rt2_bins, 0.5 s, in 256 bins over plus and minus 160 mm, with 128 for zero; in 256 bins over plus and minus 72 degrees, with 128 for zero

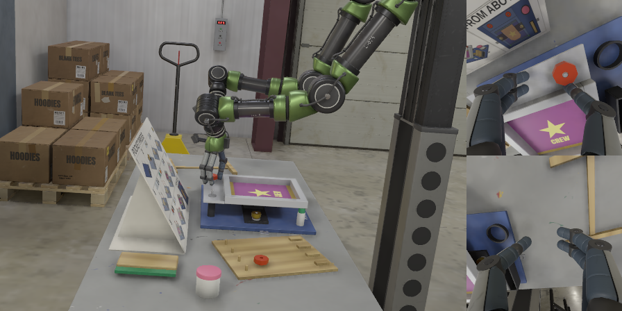R 557 -221 143, 0 0 -100, 0 -100 0, 40, tips 0 -29 145, 12 28 147, -12 28 146. L 559 76 97, 0 -1 -100, -51 -86 0, 54, tips 0 40 147, 12 -32 147, -12 -32 146. Base. Camera 627 1722 587, -7 -97 -24, -100 5 8

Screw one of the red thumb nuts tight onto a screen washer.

0 130 129 127 128 128 128 173 128 128 128 128 128 128 128 128 128 158 115 127 128 128 128 164 128 124 127 128 128 128 128 128 128 128 128 128
